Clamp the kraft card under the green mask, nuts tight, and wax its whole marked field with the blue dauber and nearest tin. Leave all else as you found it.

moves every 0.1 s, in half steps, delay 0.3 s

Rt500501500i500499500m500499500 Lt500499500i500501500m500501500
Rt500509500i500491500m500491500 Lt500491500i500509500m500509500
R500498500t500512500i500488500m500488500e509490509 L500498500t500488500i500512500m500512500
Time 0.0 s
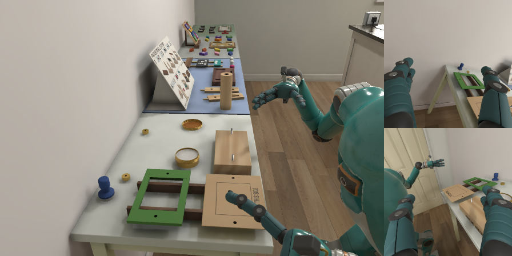C529 R564594456454506411412514546126t500425646i512574647m488574647e633651509 L504586321410506542538469587126t500575645i512426647m488426647e606628261

Rt500511499i500489499m500489499e511488509 Lt500489500i500511500m500511500
R500498500t500508499i500490499m500490499 L500498500t500492500i500511500m500511500
Rt500506500i500489500m500489500 Lt500493500i500511500m500511500
Rt500506500i500488500m500488500 Lt500494500i500511500m500511500
Rt500506500i500488500m500488500 Lt500494500i500511500m500511500
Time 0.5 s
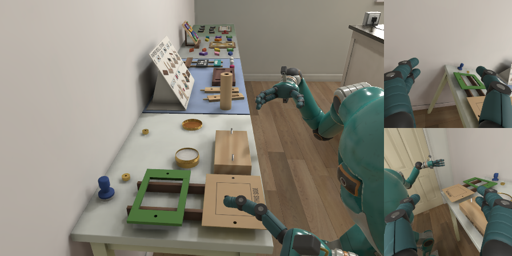C529 R564594456454506411412514546105t500438646i512560647m488560647e635650511 L504586321410506542538469587106t500562646i512439647m488439647e606628261

Rt500507500i500488500m500488500 Lt500494500i500511500m500511500
R500492500t500508500i500488500m500488500e511486505 L500492500t500493500i500511500m500511500e496500505
R500480500t500509500i500488500m500488500e519466511 L502478501t500492500i500511500m500511500e490498508
R502468501t500509500i500488500m500488500e521452512 L502464501t500491500i500512500m500512500e489488510
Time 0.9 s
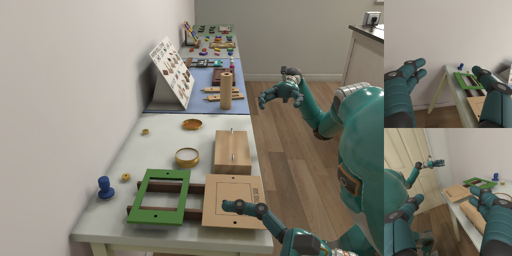C529 R564594456454506411412514546084t500445646i512546646m488546646e634650511 L504586321410506542538469587085t500555646i512452647m488452647e605628261

R502456501499500502500t500509500i500489500m500489500e517444512 L502454501499500502500t500491500i500512500m500512500e488476508
R501446498t500509500i500495500m500495500e510438518 L500444500t500491500i500512500m500512500e484466506
R501446498t500511500i500495500m500495500e506440516 L500446500t500490500i500513500m500513500e485464504
R500452500t500512500e505446509 L500452500t500488500i500513500m500513500e491466505
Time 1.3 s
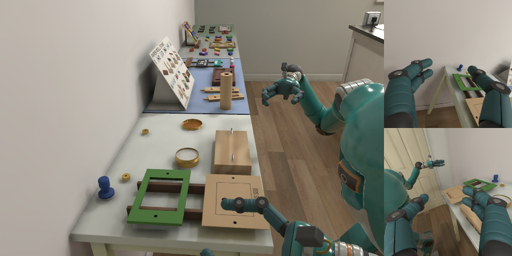C529 R564588456454506411412514546059t500456646i512532647m488532647e638640513 L504580321410506542538469587062t500545646i512466647m488466647e603625263

R500456500500500500500t500501500i500498500m500498500e507452503 L500458500t500488500i500506500m500506500e497468507
R502454501t500504499i500495499m500495499e507450503 L500454500502500501500t500487499i500506499m500506499e497466507
R502454501t500507498i500493498m500493498e507450503 L502454501t500486499e497464507
R500458500t500505500i500501500m500501500e508452502 L503456499t500497499i500504499m500504499e497464507
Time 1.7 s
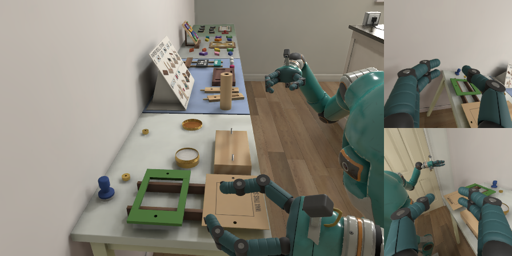C529 R564577456454506411412513546041t500468646i512526647m488526647e639628516 L504569321409505542539469587035t500532646i512481647m488481647e600617264

R500460500501500503500t500501500i500501500m500501500e510454498 L501458498t500497499i500506499m500506499e498466508
R500458500t500500501i500504501m500504501e509452500 L500456500t500498500i500501500m500501500e498464510
R500458500e509450500 L500458500e499464511
R500460500e511450501 L499462502t500494498i500502499m500502499e500468513
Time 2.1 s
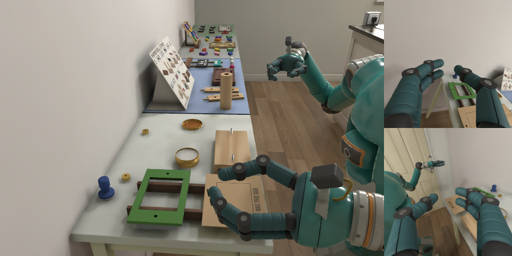C529 R564567456454506411412513546033t500473645i512523646m488523646e641617516 L505559321409505542539469587019t500521645i512485646m488485646e599610266

R499466502499500497500e514452498 L499470502t500501500i500499500m500499500e503472517
R497480501500502496500e517460492 L497484501499500497500t500498500i500502500m500502500e509480519
R496498500500502496500e513478495 L496502500t500499501i500498501m500498501e506494516
Re507492499 L496508500499500497500t500499500i500501500m500501500e500504509
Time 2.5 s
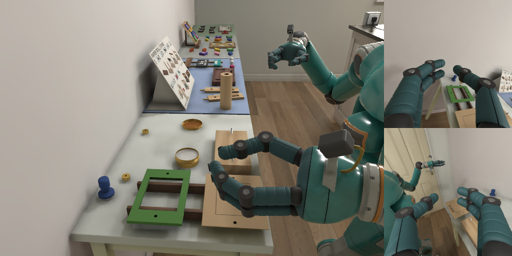C529 R564558455454505411412512546036t500473645i512526646m488526646e643607516 L505550321409504542539469587012t500517644i512487646m488487646e599603269

R497504501 Lt500499501i500498501m500498501
hold
hold
Li500499500m500499500
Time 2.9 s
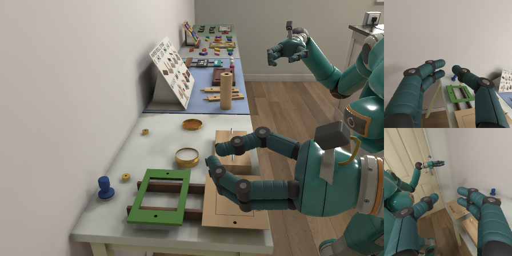C529 R564558456454506411413514546036t500473645i512526646m488526646e645604515 L504550321410507542538468587012t500516645i512487646m488487646e600602271

B497497499
B492490496
B485482492
B478476489
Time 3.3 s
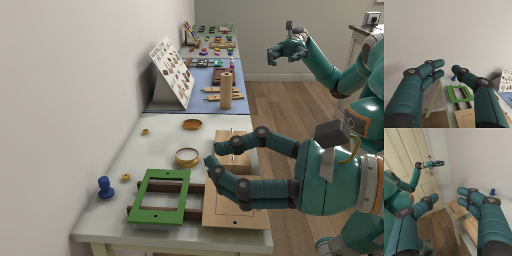C529 R564558456454506412413514547036t500473645i512526646m488526646e645604515 L504550321410507542538468587013t500516646i512485647m488485647e600602271

R506498505 B474471487
B472469486
B473469486
B475471486
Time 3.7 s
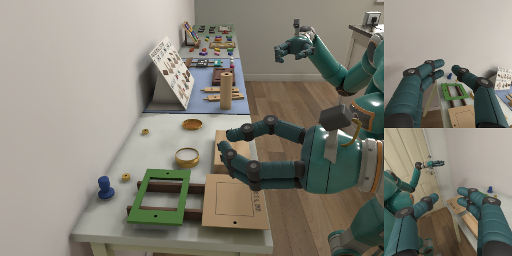C529 R576557466451506413414514549036t500473645i512526646m488526646e659604523 L512550334411506545541469586013t500516646i512485647m488485647e606602281

B479476489
B485482492
B491490495
hold
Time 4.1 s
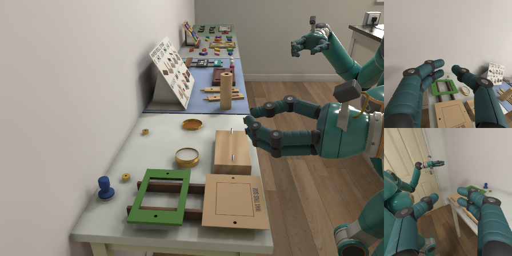C529 R592557480448506415416514553036t500473645i512526646m488526646e676604533 L522549350413506548544469584013t500516646i512485647m488485647e614602293

hold
hold
hold
hold
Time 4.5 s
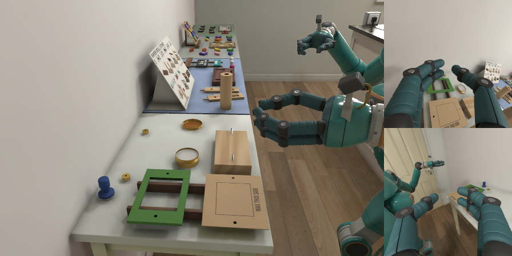C529 R595557482447506416417514553036t500473645i512526646m488526646e680604535 L524549353413506549545469584013t500516646i512485647m488485647e616602295

hold
hold
hold
L499502502
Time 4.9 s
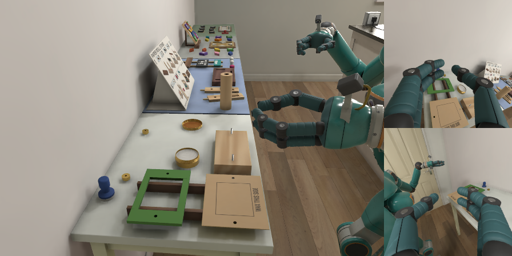C529 R594557482447506415417514553036t500473645i512526646m488526646e680604535 L524549352413506549545469584013t500516646i512485647m488485647e616602295

L497512503496498500500
L491524505489496499500
L490538508483496499500
L486550511476496500500
L485562513470494499500
L486570516465494499500
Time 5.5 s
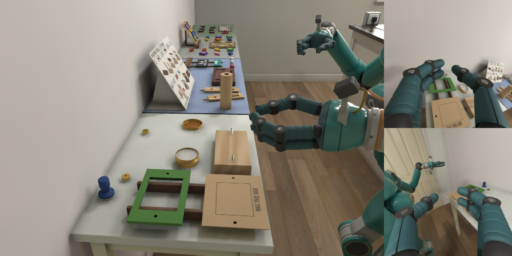C529 R595557482447506415417514553036t500473645i512526646m488526646e680604535 L523553353412509547543473586013t500516646i512485647m488485647e616603295

L489580519458494501500
L493586521453496503500
L499590522450498504500
L507592523448498503500e512508503
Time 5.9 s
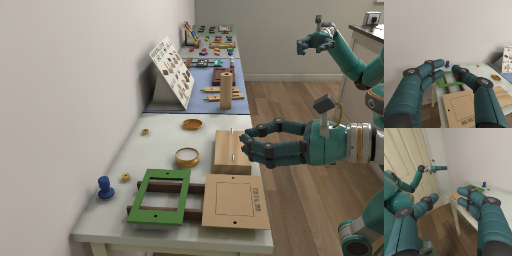C529 R595557482447506415417514553036t500473645i512526646m488526646e680604535 L520567356410519540539494592013t500516646i512485647m488485647e617604296

L513592526445500505500e513506501
L521590527444504507500e514508502
L529586529443506509500e515510505
L536576532442508511500e514510504
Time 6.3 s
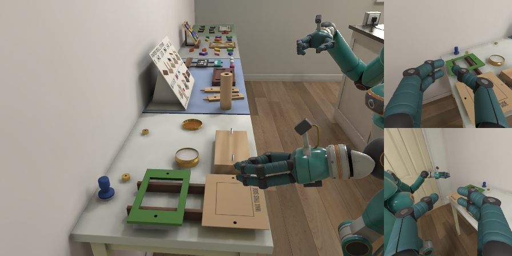C529 R595557482447506415417514553036t500473645i512526646m488526646e680604535 L520587361409530528537530588013t500516646i512485647m488485647e620606297

L543566535444510512500e515510505
L548562535448512513500e518508504
L554552536449514514500e519506502
L557542535453514516500e517506501
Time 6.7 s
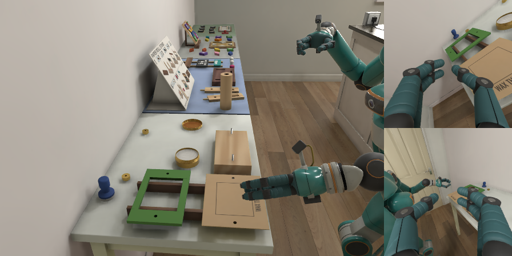C529 R595557482447506415417514553036t500473645i512526646m488526646e680604535 L526605367407533519537566565013t500516646i512485647m488485647e623609298

L558532536458514516500e517506501
L558524536462516516500e517506501
L557516535468514516500e517504501
L552512530471512515500e515506500
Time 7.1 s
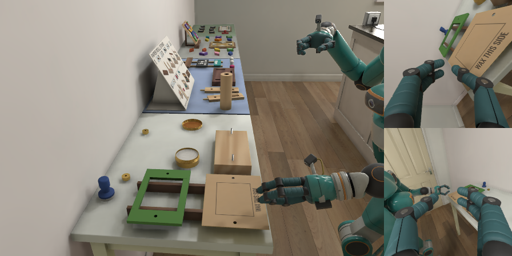C529 R595557482447506415417514553036t500473645i512526646m488526646e680604535 L538616374406529517533589533013t500516646i512485647m488485647e627610299

R500500500 L547506526476512513500e513502500
L543506522482510511500e512502499
L536500518486508511500e509500500
L527500512490506508500e507500499
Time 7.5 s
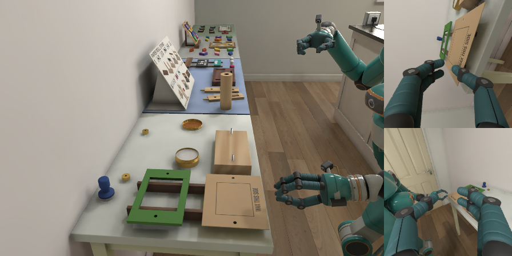C529 R595557482447506415417514553036t500473645i512526646m488526646e680604535 L550620381405522520524597508013t500516646i512485647m488485647e631611299

L516500507492504503500
L507500503
L501498503499502502500
hold
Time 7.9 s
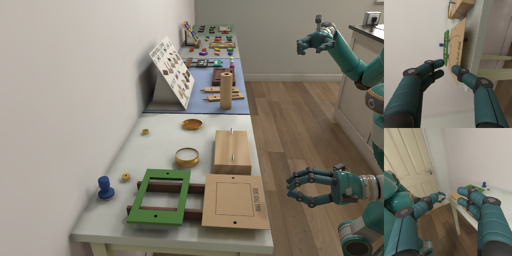C529 R595557482447506415417514553036t500473645i512526646m488526646e680604535 L557620385404518523517598497013t500516646i512485647m488485647e632611299

L500500500500500500500
hold
L496504500
L488510501
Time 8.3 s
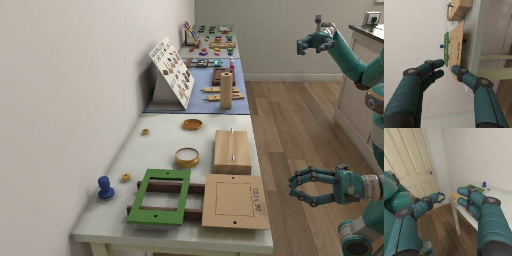C529 R595557482447506415417514553036t500473645i512526646m488526646e680604535 L557620385404517524517599496013t500516646i512485647m488485647e632611299

L478518505
L468526507500502500500
L463532509500504500500
L461532509
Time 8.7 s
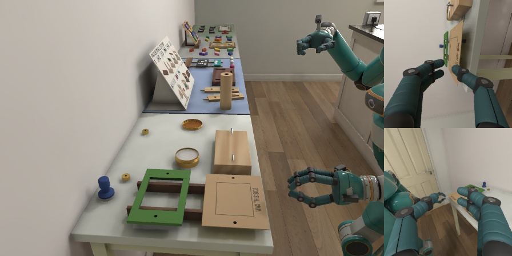C529 R595557482447506415417514553036t500473645i512526646m488526646e680604535 L556621386404517524517598496013t500516646i512485647m488485647e631612300

L464530508500502500500e473504510
L465524508
L470516508
L473508507
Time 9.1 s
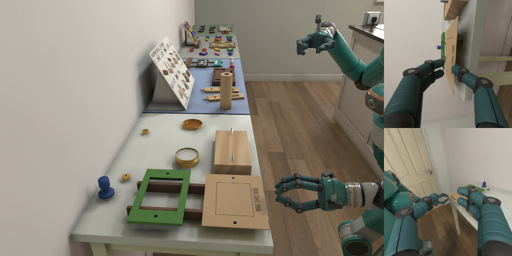C529 R595557482447506415417514553036t500473645i512526646m488526646e680604535 L548628387405517525517599495013t500516646i512485647m488485647e627613302

L478506505t500494500i500505500m500505500
L480502506
L485502504t500494500i500505500m500505500
L493500501t500494500i500506500m500506500
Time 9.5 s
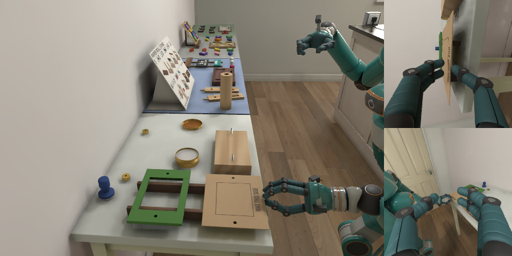C529 R595557482447506415417514553036t500473645i512526646m488526646e680604535 L541631389405517526516599495013t500515646i512485647m488485647e623614305

L497500501t500495500i500505500m500505500
L500500500500502500500t500498500i500503500m500503500
L500500500t500496497i500503498m500503498
Lt500492496i500505497m500505497
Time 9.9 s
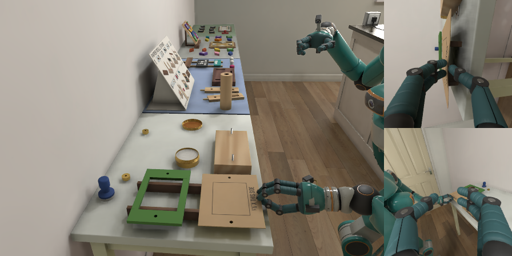C529 R595557482447506415417514553036t500473645i512526646m488526646e680604535 L539631390405517526516599495000t500508646i512491647m488491647e621615305

Lt500489494i500507496m500507496
Lt500490495
Li500507497
L500496500
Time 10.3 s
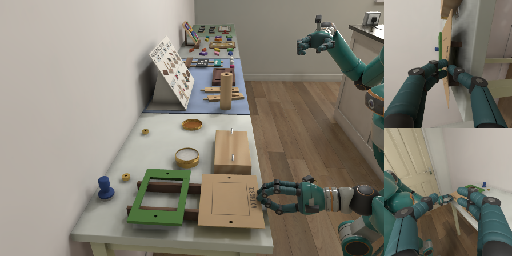C529 R595557482447506415417514553036t500473645i512526646m488526646e680604535 L539631390405517527516599495000t500507646i512492647m488492647e621614305

L500488500502500505500
L501474503504500511500e502500501
L501460507505500518500e502504505
L502452521505498522500e500514520
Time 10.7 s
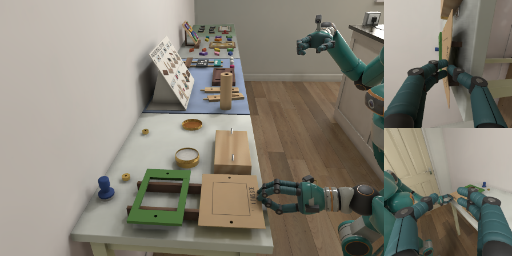C529 R595557482447506415417514553036t500473645i512526646m488526646e680604535 L539630390405517527516599495000t500507645i512492646m488492646e622614305

L505460546504498520500e496530542
L508472574504500515500e490544566
L511486595503500508500e486550588
L510492608502498505500e483548604
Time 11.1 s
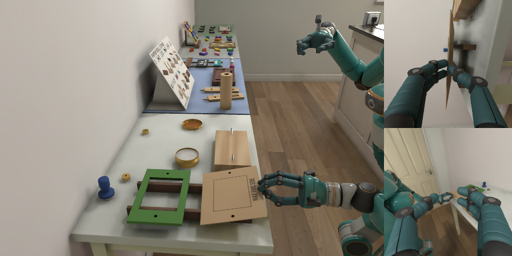C529 R595557482447506415417514553036t500473645i512526646m488526646e680604535 L539622393404503526503600499000t500506645i512492646m488492646e621617309

L512492613500498504500e483540609
L512496613500500504500e487532611
L513496611501500503500e488524609
L513496605501500503500e488514602
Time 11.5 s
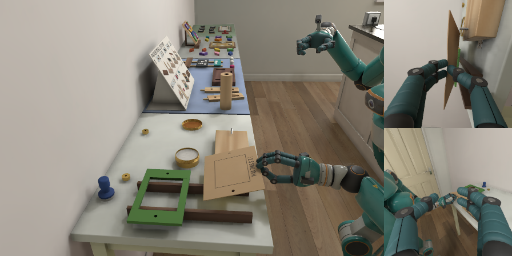C529 R595557482447506415417514553036t500473645i512526646m488526646e680604535 L541618414403497525497600501000t500506645i512492646m488492646e618627331

L510498588501500503500
L508502574501500503500
L507506561
L505506551
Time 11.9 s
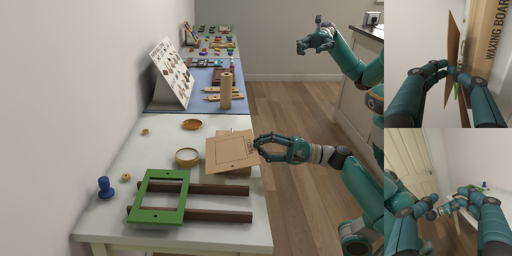C529 R595557482447506415417514553036t500473645i512526646m488526646e680604535 L544618437403494525494600501000t500506645i512492646m488492646e616631352

L504506539
L503506528
hold
hold
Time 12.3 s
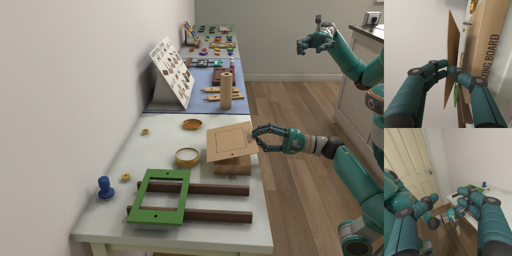C529 R595557482447506415417514553036t500473645i512526646m488526646e680604535 L545619449403493524493600502000t500506645i512492646m488492646e616631363

hold
hold
L500500500
hold
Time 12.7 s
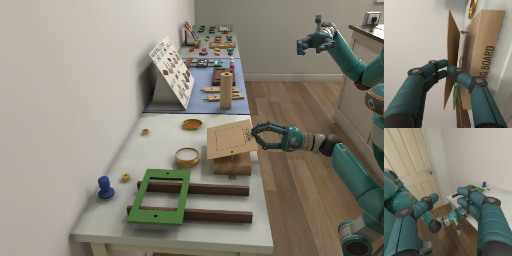C529 R595557482447506415417514553036t500473645i512526646m488526646e680604535 L546619452403493524493600502000t500506645i512492646m488492646e616630365

hold
L503504499500502504500
L503508497500502509500
L507514494501504516500t500492497i500508497m500508497
L510520492502508521500
L510522492502508521500
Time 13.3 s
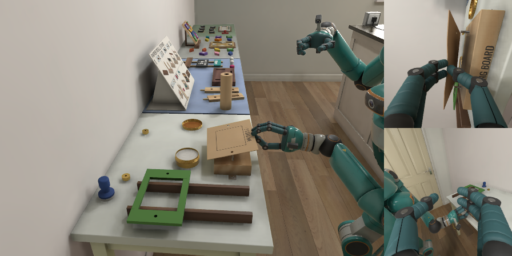C529 R595557482447506415417514553036t500473645i512526646m488526646e680604535 L546620452404491525491600502000t500506645i512492646m488492646e616630364

L508518493501504516500
L503518497500502509500
L503522499
L500520500499500497500
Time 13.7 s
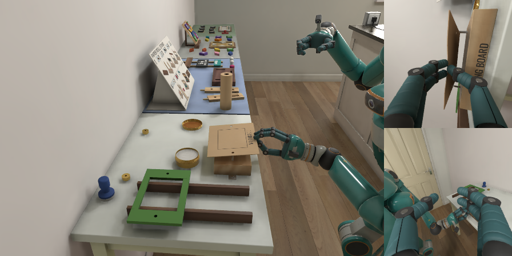C529 R595557482447506415417514553036t500473645i512526646m488526646e680604535 L548623450407478529478597504000t500507645i512492647m488492646e614630360

L500514500501500489500
L500510500498500479500e509502495
L500506500497500472500
L500506500496500470500
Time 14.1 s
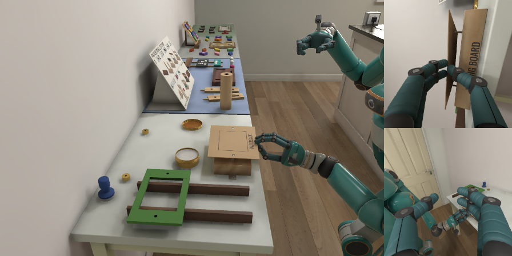C529 R595557482447506415417514553036t500473645i512526646m488526646e680604535 L548627450407477530477597504000t500507645i512492647m488492646e614630360

L500506500495500472500
L500504500497500479500
L500502500500500487500
hold
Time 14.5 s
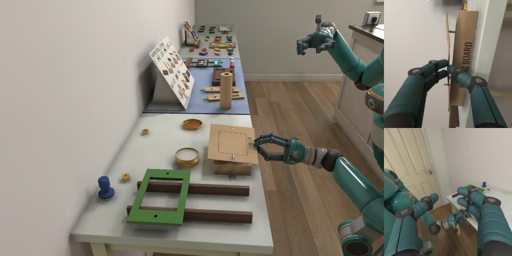C529 R595557482447506415417514553036t500473645i512526646m488526646e680604535 L548630450405496530497600502000t500507646i512492647m488493646e618631359

hold
hold
hold
L500494500
